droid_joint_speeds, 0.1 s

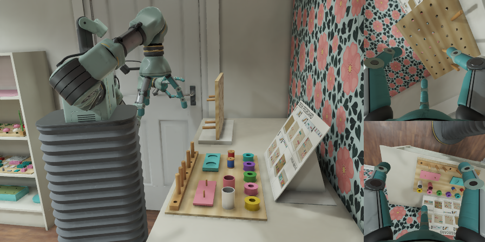R joints 144 77 -107 118 -127 155 104, 304 -410 351, 0 0 -100, 57 82 0, 142, tips 0 -82 147, 71 41 147, -71 41 147. L joints 14 29 52 123 123 -111 8, 435 409 284, 86 -50 -13, -9 11 -99, 101, tips 0 59 147, 51 -29 147, -51 -29 146. Torso joints 397. Base. Camera 305 -1263 530, 8 96 -26, 99 -10 -5

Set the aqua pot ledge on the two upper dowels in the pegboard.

[0.00, 0.00, 0.00, 0.00, 0.00, 0.00, 0.00, 0.00, 0.000, 0.000, 0.000, 0.000, 0.000, 0.000, 0.000, 0.000, 0.000, 0.01, 0.65, -0.34, 0.07, 0.61, 0.02, 0.25, 0.28, 0.000, 0.000, 0.000, 0.000, 0.000, 0.000, 0.000, 0.000, 0.000, 0.001, 0.000, 0.000, 0.00]
